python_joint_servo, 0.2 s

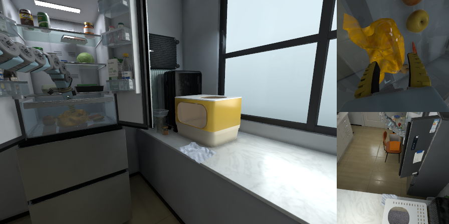R joints -54 19 22 8 25 -24 64, 810 265 1053, 38 14 -91, 67 64 38, 70. Torso joints 486. Base. Camera -98 -522 1191, 97 15 -18, 14 -99 -3
arm.servo_j([-0.937, 0.323, 0.392, 0.138, 0.441, -0.414, 1.125])
arm.gripper.move(0.070)
torso.move(0.486)
base.move(0.000, 0.000, 0.000)

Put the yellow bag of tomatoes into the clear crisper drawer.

arm.servo_j([-0.950, 0.316, 0.428, 0.181, 0.487, -0.468, 1.164])
